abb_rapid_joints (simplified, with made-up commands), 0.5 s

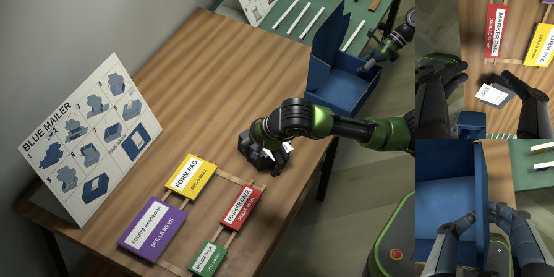R joints -6 -7 95 51 -66 69, 519 -83 44, 49 15 -86, 9 -99 -12, 4, tips 0 -11 144, 12 9 146, -12 10 146. L joints 41 18 93 22 -78 147, 521 546 173, 0 0 -100, 99 10 0, 59, tips 0 39 146, 12 -37 146, -12 -37 147. Torso joints 689. Base. Camera 54 1429 1444, 38 -52 -76, -81 -59 0
T_ROB_R: MoveAbsJ [-5.8,-6.6,95.3,51.2,-65.9,68.8], v10, fine, tool0;
T_ROB_R: g_MoveTo 3.7;
T_ROB_R: Set_thumb [0.0,-11.3,144.3];
T_ROB_R: Set_index [11.5,9.5,145.7];
T_ROB_R: Set_middle [-11.5,9.6,146.1];
T_ROB_L: MoveAbsJ [40.8,18.3,93.3,22.3,-77.9,147.0], v10, fine, tool0;
T_ROB_L: g_MoveTo 59.5;
T_ROB_L: Set_thumb [0.0,39.1,145.6];
T_ROB_L: Set_index [11.5,-37.5,146.4];
T_ROB_L: Set_middle [-11.5,-37.4,146.5];
Set_torso [688.6];
Set_base [0.0,0.0,0.0];

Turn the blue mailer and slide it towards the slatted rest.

T_ROB_R: MoveAbsJ [-3.7,-4.5,93.3,52.5,-70.3,64.8], v20, fine, tool0;
T_ROB_R: g_MoveTo 0.0;
T_ROB_R: Set_thumb [0.0,11.9,131.5];
T_ROB_R: Set_index [11.5,-8.2,137.3];
T_ROB_R: Set_middle [-11.5,-9.6,136.8];
T_ROB_L: MoveAbsJ [40.8,18.3,93.4,22.3,-78.0,147.0], v50, fine, tool0;
T_ROB_L: g_MoveTo 59.9;
T_ROB_L: Set_thumb [0.0,38.9,145.6];
T_ROB_L: Set_index [11.5,-37.8,146.4];
T_ROB_L: Set_middle [-11.5,-38.4,146.7];
Set_base [-2.5,30.7,-2.8];
